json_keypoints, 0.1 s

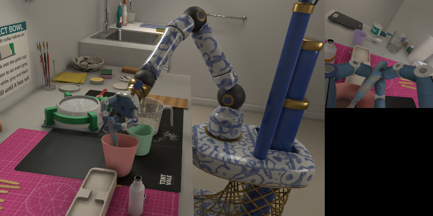R 460 405 175, 25 93 -26, 96 -26 -2, 15, tips 0 -20 130, 10 8 130, -11 8 130. Base. Camera 294 1059 549, 3 -91 -41, -99 -8 10
{"arm": {"points": [430.2, 292.6, 206.3, 443.0, 409.3, 175.8, 477.0, 400.1, 175.1], "thumb": [0.0, -20.4, 130.2], "index": [10.4, 7.6, 130.1], "middle": [-10.7, 8.2, 130.3]}, "base": [0.0, 0.0, 0.000]}

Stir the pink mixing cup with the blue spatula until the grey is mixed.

{"arm": {"points": [429.6, 288.8, 193.4, 449.9, 406.8, 180.4, 470.0, 401.4, 179.6], "thumb": [0.0, -8.5, 124.7], "index": [7.4, -4.6, 123.8], "middle": [-7.5, -4.0, 123.2]}, "base": [0.0, -0.1, 0.000]}
